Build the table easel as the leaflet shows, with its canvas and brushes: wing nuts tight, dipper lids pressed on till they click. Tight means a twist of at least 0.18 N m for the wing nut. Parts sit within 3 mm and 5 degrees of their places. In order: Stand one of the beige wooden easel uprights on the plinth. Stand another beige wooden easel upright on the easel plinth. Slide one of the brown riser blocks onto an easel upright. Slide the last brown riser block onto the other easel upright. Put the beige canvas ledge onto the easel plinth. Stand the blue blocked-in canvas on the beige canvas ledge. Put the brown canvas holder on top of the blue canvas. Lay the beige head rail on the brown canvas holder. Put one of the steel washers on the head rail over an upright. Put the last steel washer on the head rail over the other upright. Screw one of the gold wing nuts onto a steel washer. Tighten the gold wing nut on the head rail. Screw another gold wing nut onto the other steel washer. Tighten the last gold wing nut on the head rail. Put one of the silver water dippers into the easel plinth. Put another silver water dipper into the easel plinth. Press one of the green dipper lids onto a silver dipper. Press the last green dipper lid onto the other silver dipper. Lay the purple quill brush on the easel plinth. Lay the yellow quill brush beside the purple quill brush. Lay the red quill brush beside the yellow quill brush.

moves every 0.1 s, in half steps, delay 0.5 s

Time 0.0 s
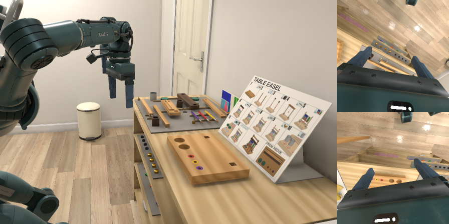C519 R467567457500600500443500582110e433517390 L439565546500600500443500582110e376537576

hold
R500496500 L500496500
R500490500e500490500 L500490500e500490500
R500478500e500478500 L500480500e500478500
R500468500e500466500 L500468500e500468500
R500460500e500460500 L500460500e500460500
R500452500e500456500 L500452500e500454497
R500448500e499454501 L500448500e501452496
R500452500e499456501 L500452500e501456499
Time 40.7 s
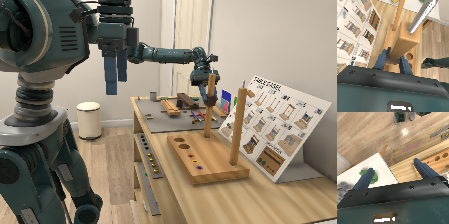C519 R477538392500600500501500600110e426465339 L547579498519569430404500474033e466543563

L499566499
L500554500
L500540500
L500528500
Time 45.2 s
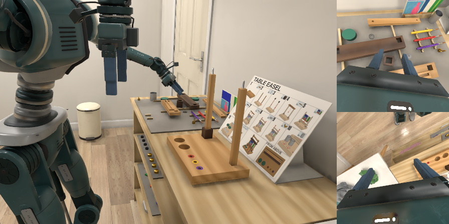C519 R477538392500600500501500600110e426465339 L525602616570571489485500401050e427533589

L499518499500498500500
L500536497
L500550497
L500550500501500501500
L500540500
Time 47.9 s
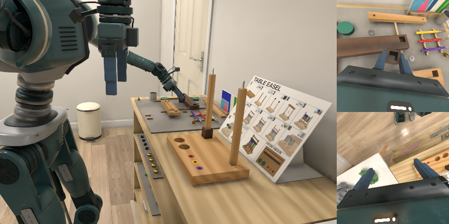C519 R477538392500600500501500600110e426465339 L532605613570571491492495400033e433536586

L586466440496492501500
L578462434496492501500
L569458428497494500500
L561454419497494500500
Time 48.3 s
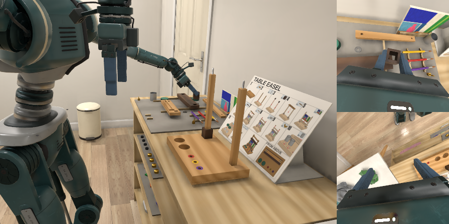C519 R477538392500600500501500600110e426465339 L552597603570571491500488401033e448536580

L553450416497494500500
L543448412497494500500
L534448409497496500500
L526446409497496500500
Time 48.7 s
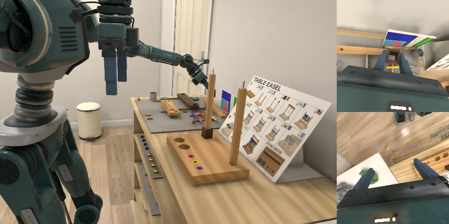C519 R477538392500600500501500600110e426465339 L569589589570571492505484401033e462533572

L519444407
L513444404499496501500
L508446404
L503448402500498500500
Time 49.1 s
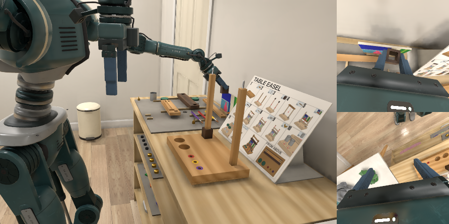C519 R477538392500600500501500600110e426465339 L580579570570571494509483402033e468528568

L501450402500496500500
L498450400500496500500
L494452401501496501500
L491456401503498500500
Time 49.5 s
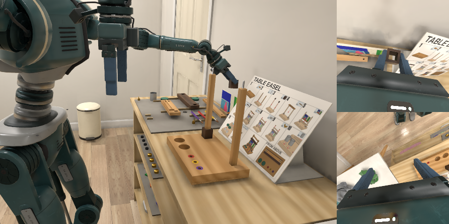C519 R477538392500600500501500600110e426465339 L584567550570572495512482402033e472523565

L488458401503498500500
L484460399503496500500
L481462399504496501500
L479462398504496501500
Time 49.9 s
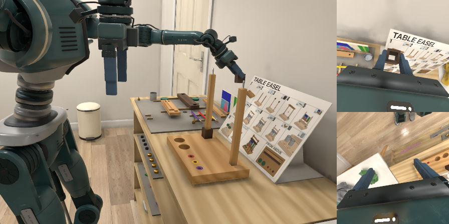C519 R477538392500600500501500600110e426465339 L584556529570572497514482403033e477520560

L475466399504496501500e527474441
Re500500500 L472468399506496500500e525472440
L470470399
L470472399506498500500
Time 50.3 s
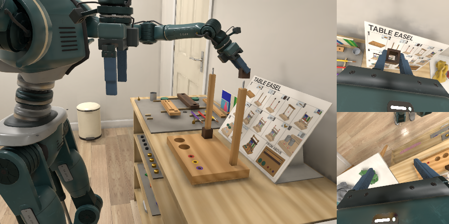C519 R477538392500600500501500600110e426465339 L580547507570572501517485403033e483516550

L470470399506496500500
L468474398506496500500
L468478398506496500500
L469484405508496500500
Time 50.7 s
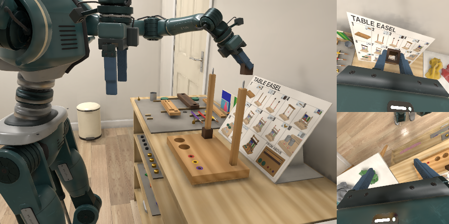C519 R477539392500600500501500600110e426465339 L575540486569572505520488403033e489511537

L472494413510494499500
L480506436508494500500
L489516466506498500500
L496516490503500500500
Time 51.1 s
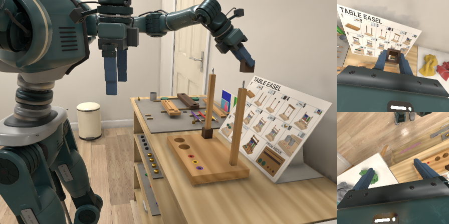C519 R477538392500600500501500600110e426465339 L567533461569572511523493403033e491506519

L499510499
hold
hold
hold
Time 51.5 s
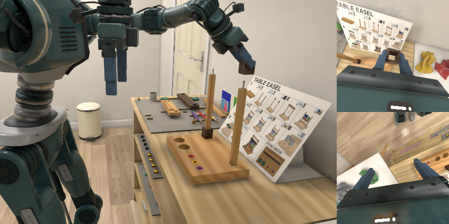C519 R477538391500600500501500600110e426465339 L563534447568571518526499403033e490505503

hold
L500504500
L500510500
L500512500
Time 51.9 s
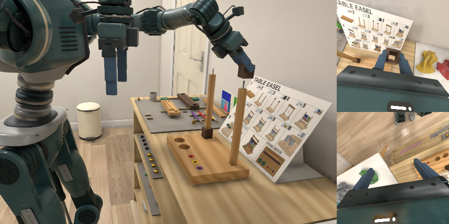C519 R477538392500600500501500600110e426465339 L563535447568571518526500403033e490505503

L500510500
L497510500501502501500
L497510500
L500510500
L500510500
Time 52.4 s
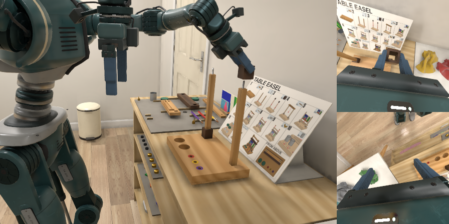C519 R477538392500600500501500600110e426465339 L563536447568571518526499403033e491506503

L499510499
L500510500499502501500
L500510500
L499510501
